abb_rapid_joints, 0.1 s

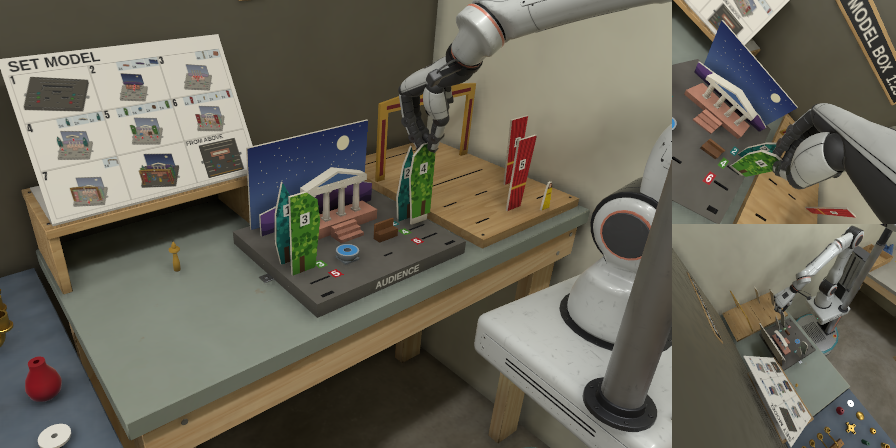R joints -11 -20 131 -33 38 5, 512 43 1027, 5 -22 -97, 99 13 3, 0, tips 21 54 176, 33 76 177, 8 74 178, -14 60 79, -31 59 72. Torso joints 456. Base. Camera -344 761 1436, 76 -44 -48, -50 -86 1
MoveAbsJ [-11.0,-19.9,130.8,-33.2,37.9,5.4], vmax, fine, tool0;
g_MoveTo 0.0;
Set_thumb [21.4,53.7,176.3];
Set_index [33.5,75.7,177.4];
Set_middle [8.5,74.2,178.1];
Set_ring [-14.0,60.3,79.5];
Set_little [-31.0,59.2,72.1];
Set_torso [456.0];
Set_base [0.0,0.0,0.0];

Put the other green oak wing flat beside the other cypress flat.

MoveAbsJ [-10.8,-19.7,131.1,-32.1,37.2,5.2], vmax, fine, tool0;
Set_thumb [23.2,68.1,171.7];
Set_index [32.2,69.8,175.2];
Set_middle [7.9,65.8,174.1];
Set_ring [-14.2,60.6,79.1];
Set_little [-30.4,59.2,72.1];
Set_base [0.1,-0.1,0.0];
